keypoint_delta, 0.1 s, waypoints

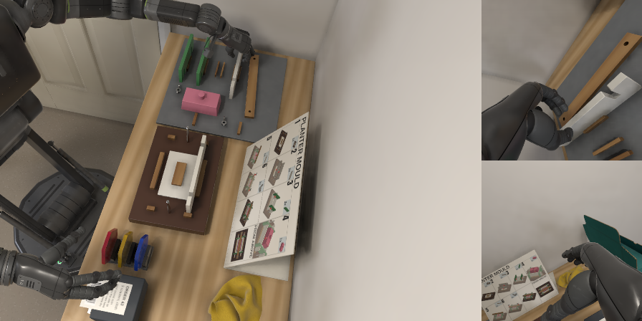R -202 766 204, 65 48 59, 68 -3 -73, 96, tips 15 -12 123, 21 106 124, 4 106 125, -13 107 122, -28 104 102. L 96 1045 1009, 6 94 33, -98 1 18, 28, tips 15 -25 124, 24 -68 125, 6 -68 125, -10 -40 66, -21 -39 59. Base. Camera 1151, 9 87 48, 100 -10 0

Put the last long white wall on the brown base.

R500500500 L499510499502500498502499498t500499500i500500500m500501500r500500499l500500500 B500500500
